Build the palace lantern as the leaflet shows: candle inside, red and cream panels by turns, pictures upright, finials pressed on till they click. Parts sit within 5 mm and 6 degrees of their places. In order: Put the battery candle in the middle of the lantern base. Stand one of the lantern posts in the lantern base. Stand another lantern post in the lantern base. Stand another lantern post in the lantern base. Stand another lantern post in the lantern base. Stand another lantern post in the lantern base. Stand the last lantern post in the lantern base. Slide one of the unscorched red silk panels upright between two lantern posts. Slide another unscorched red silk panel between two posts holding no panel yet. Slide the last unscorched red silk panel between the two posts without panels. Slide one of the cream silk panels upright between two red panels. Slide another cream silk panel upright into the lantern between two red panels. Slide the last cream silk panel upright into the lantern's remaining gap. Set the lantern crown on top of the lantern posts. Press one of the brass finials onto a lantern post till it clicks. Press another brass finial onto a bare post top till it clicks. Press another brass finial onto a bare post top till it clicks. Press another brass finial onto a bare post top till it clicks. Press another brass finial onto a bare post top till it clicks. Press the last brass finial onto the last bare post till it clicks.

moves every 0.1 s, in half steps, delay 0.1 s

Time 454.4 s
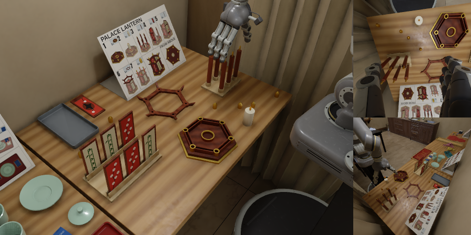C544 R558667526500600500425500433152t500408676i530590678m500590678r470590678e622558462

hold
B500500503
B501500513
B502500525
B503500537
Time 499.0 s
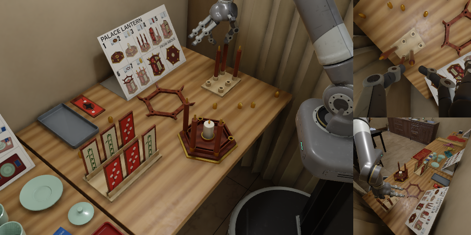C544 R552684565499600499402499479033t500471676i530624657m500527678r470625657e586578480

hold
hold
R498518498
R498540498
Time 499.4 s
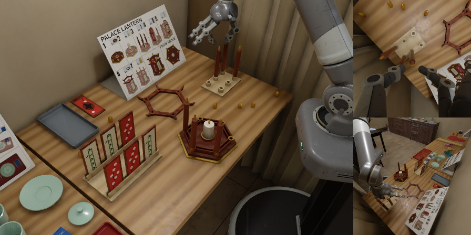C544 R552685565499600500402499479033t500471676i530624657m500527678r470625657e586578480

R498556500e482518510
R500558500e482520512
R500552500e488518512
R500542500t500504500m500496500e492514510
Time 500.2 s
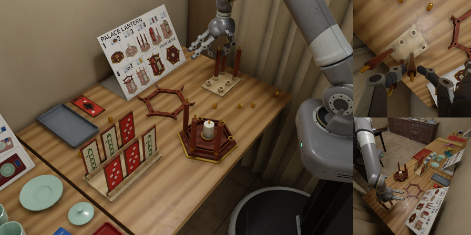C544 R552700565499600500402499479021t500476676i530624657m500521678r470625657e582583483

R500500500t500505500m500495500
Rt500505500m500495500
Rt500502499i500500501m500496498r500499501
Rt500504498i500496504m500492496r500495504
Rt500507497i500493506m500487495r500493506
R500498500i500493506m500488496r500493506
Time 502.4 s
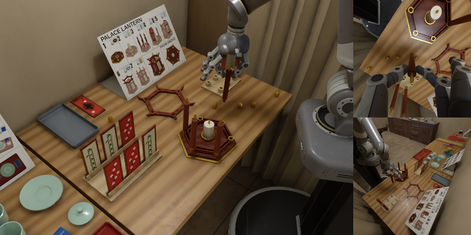C544 R555686497498600501400498504016t500479676i530599675m500518678r470595676e611555442

R505502386498512498500
R505504386498510498500
R506506392498508500500
R506508404498508500500
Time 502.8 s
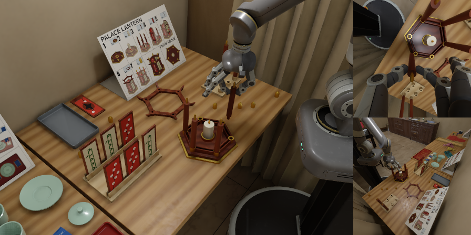C544 R556687475499600501401499511016t500479676i530599675m500518678r470595676e624553437

R504512432
R502516460498502500500
R500510482498502500500
hold
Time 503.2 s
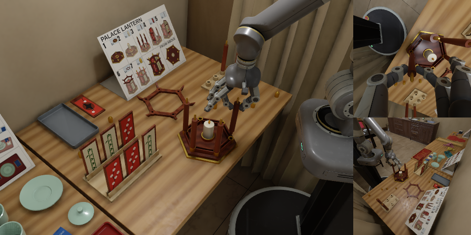C544 R557689462499600501401499515016t500479676i530599675m500518678r470595676e626553436

R500500500
hold
hold
R500504500
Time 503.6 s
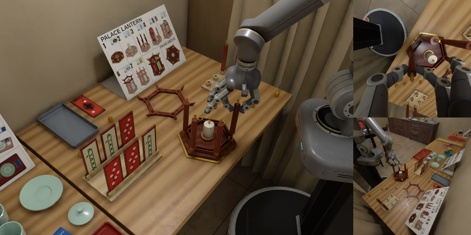C544 R557690462499600500401499515016t500479676i530599675m500518678r470595676e625553436

R500508500
R500510500
R502510500
R502510500
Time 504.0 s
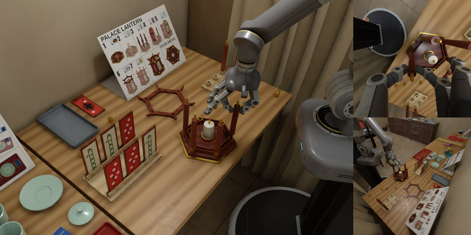C544 R557691461499600500401499515016t500479676i530599675m500518678r470595676e624553436

R500510500
R500510500
R500510500
R500510500
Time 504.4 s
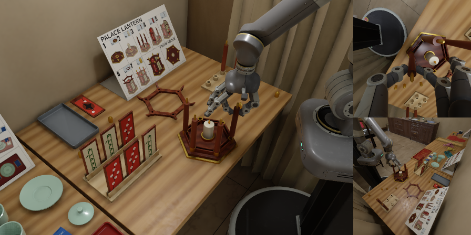C544 R557694461499600500401499515016t500479676i530599675m500518678r470595676e621553436

R500510500
R500510500
R500512500
R500512500
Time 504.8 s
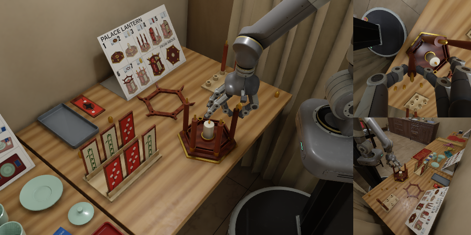C544 R557696461499600500401499515016t500479676i530599675m500518678r470595676e619554436

R500510500
hold
hold
Rt500506498m500492497
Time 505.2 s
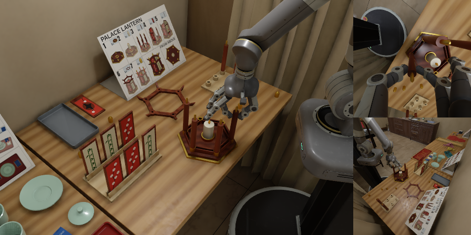C544 R557698462499600500401499515019t500478676i530599675m500520678r470595676e617554436

Rt500502499m500497499
Rt500499500m500501500
Rt500498500m500502500
Rt500496500m500503500
Rt500495500m500504500
Rt500495500i500512492m500505500r500514493
Rt500497500i500518488r500520489
Ri500519487r500522486
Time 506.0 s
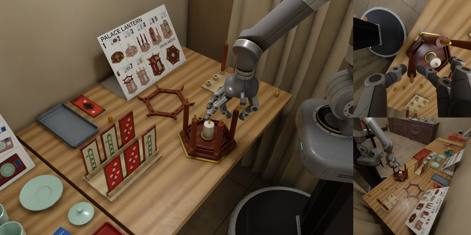C544 R557698461499600500401499515028t500473676i530608669m500524678r470606671e617554436

Ri500515489r500515489
R500498500t500498500i500509493m500502500r500511491
R500484500i500505495r500507494
R500464500
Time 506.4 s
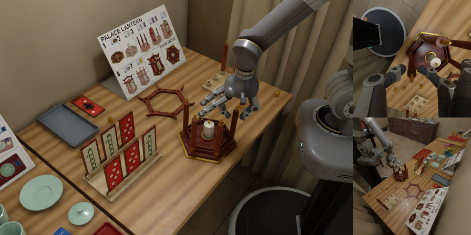C544 R557697462499600500401499515032t500471676i530623659m500526678r470622659e619554436

R502442500i500502498
R502434504r500501499
R502448524
R506468548
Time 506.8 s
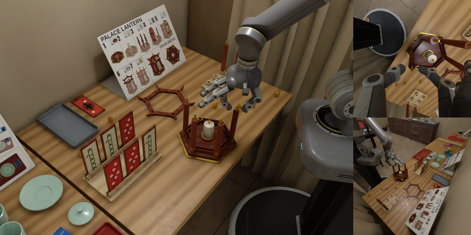C544 R558684464498600500401498515033t500471676i530625656m500527678r470624657e630553435

R512482580
R518488606
R521494618
R519498620
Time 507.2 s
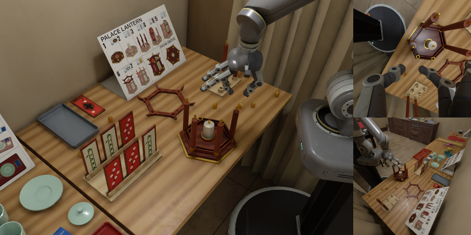C544 R561681485499600499401499515033t500471676i530625657m500527678r470624657e626553438

R521498622
R521498622
R521500624
R521500622e428520542
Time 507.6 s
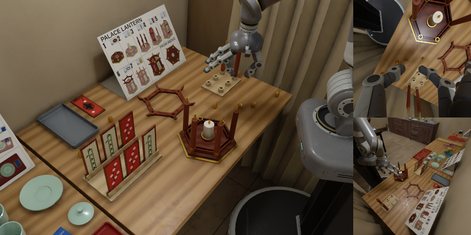C544 R566681512499600499401499515033t500471676i530625657m500527678r470624657e612555445

R521500620
R521502620
R523504622
R521504622
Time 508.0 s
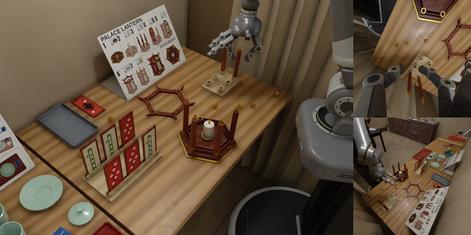C544 R571681539499600499401499515033t500471676i530625657m500527678r470624657e598562458

R521504616
R518508606
R512510582
R508512554
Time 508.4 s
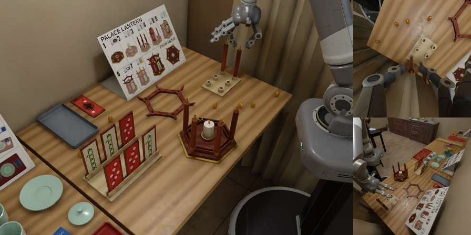C544 R574682561499600499401499515033t500471676i530625657m500527678r470624657e591572475

R504506524
hold
hold
hold
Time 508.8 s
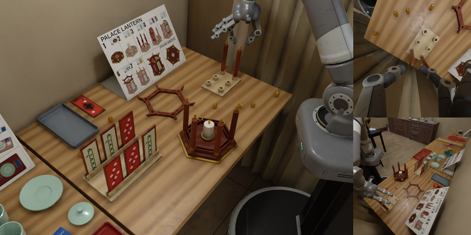C544 R575684566499600500401499515033t500471676i530625657m500527678r470624657e591573477

R498520500
R498540498
R498556498
R498558500
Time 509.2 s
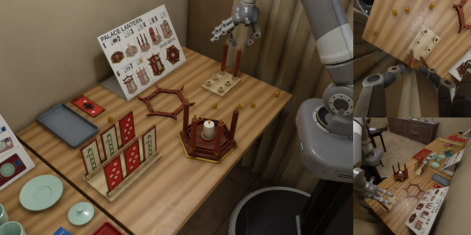C544 R575691565499600500401499515033t500471676i530625657m500527678r470624657e589576479

R500552500
R500540500t500504500m500496500
R502522498t500505500m500495500
Rm500495500
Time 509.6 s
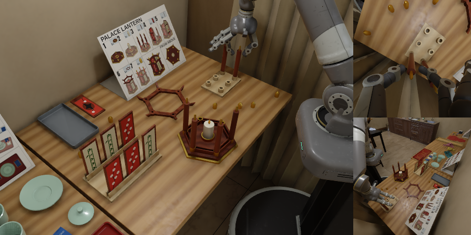C544 R575700565499600500401499515028t500473676i530625657m500524678r470624657e587579482

Rt500505500m500495500
Rt500505500m500495500
Rt500505500m500495500
Rt500505500m500495500
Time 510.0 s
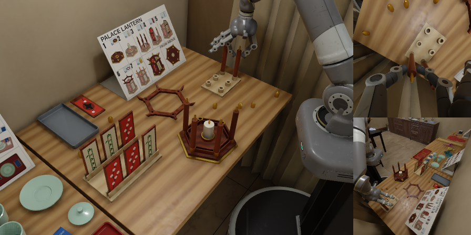C544 R575700565499600500401499515018t500478676i530625657m500519679r470624657e587578482

R500500500t500501500i500499501m500496499
Rt500504498i500495504m500492496r500497503
Rt500506497i500493506m500488495r500494505
R500498500t500507497i500493506r500492506
R500486500t500508497i500492506m500488496r500492506
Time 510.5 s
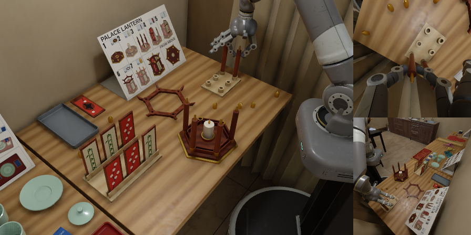C544 R575700565499600500401499515016t500479676i530619662m500518678r470619661e587579482

R498472500i500492506r500492506
R496458496i500492506r500492505e500486480
R494452486i500492505r500492505
R478458460i500492505r500492505
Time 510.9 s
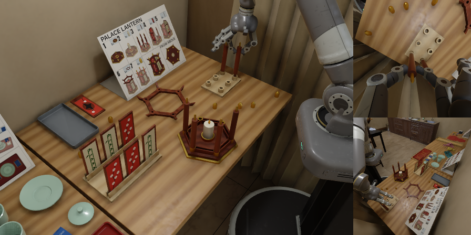C544 R574693565499600500401499515016t500479675i530611668m500518678r470611667e588575478

R462468434i500492505r500493504
R448478414i500492505r500493504
R444484404i500493504r500493504
R444490402
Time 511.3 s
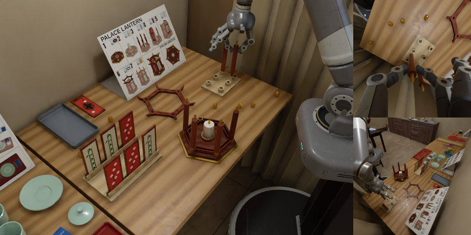C544 R565687549499600501401499515016t500479675i530601674m500518678r470602672e590567464

R442494402r500494503
R442498402
R442500400
R442500402i500498500r500498501
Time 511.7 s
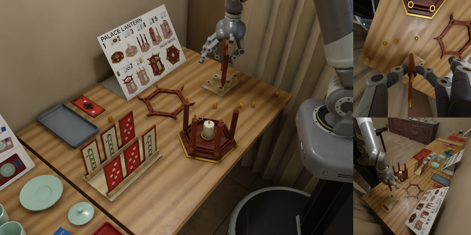C544 R552686527499600501401499515016t500479675i530598675m500518678r470596675e592563452

R440500400
R442502402i500498501
R442502402
R446504408e494500464
